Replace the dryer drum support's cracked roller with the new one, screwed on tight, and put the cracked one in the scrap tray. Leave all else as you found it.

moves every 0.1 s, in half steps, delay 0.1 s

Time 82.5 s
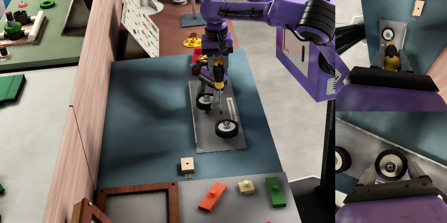C535 R511773642470593480443499582079e529677724 L521717601500600500400500506035e582650543

R500514500
R500510500500500500514
hold
hold
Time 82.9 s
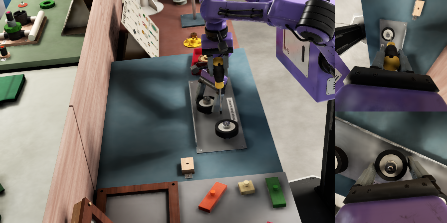C535 R511775642470593480443500583093e527679724 L521717601500600500400500506035e582650543

hold
R502500499
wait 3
R500484500 L495500516
R500464500 L491500537
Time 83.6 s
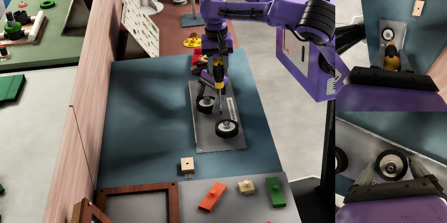C535 R511775641470593480444500583093e527679723 L521717601500600500400500506035e582650543

R500436500 L485500571e470494556
R498422505500498500500 L479498597
R491426525498488497500 L474498618
R483444551496474493500 L472498626
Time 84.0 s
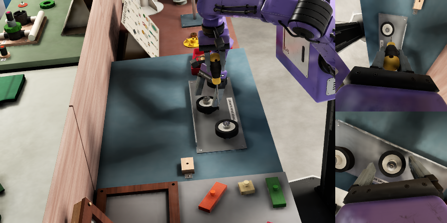C535 R511767641470593480443499582093e531675726 L519717610500600500400500506035e577649551

R476470568495462491500 L470502627501500502500
R473488575496458489500 L471506624
R473498575497456490500 L475518603
R471500576497456490500 L482528579
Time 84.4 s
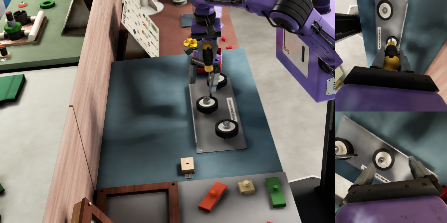C535 R507759651479594473429504571093e540678742 L514717632500600500400500506035e569652568

R475502574497456490500 L489532545
R476500571497460490460 L494528522
R482502558498468492460 L498516505
R487500542500476496460 L500508500
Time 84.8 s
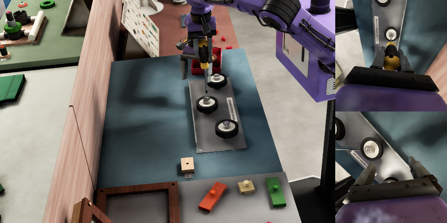C535 R503760664492594467414511551078e549687752 L512722642500600500400500506035e564656577

R492500523499486498477
hold
R499500503500498500500
hold
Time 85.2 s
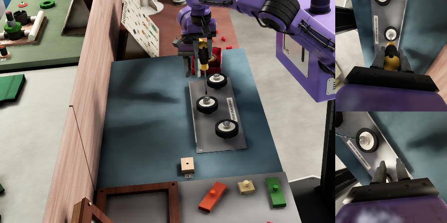C535 R501760670498594465410513541030e551689755 L512723642500600500400500506035e564656577

hold
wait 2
L502506499
L501510497
L501514497
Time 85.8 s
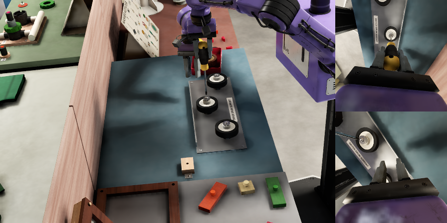C535 R501760670498594466410513541030e551689754 L512723642500600500400500506035e564656577

L499510498
L502512499
L502512499
L502510499502512499500
